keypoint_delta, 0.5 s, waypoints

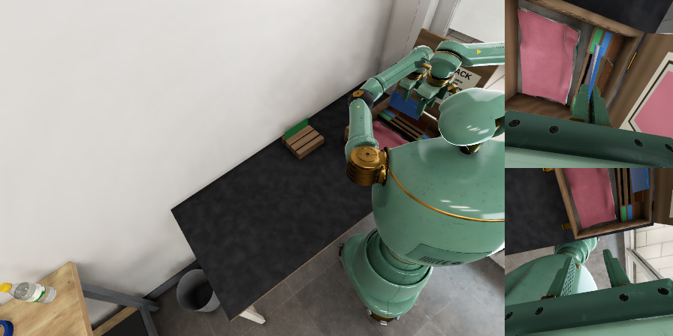R 464 810 703, 1 100 0, 82 -1 57, 44. L 510 989 931, 0 100 -1, 78 1 63, 5. Base. Camera 1203, -16 83 54, 98 19 0

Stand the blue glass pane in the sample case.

R500500500 L541545480497499499503500507 B500500500
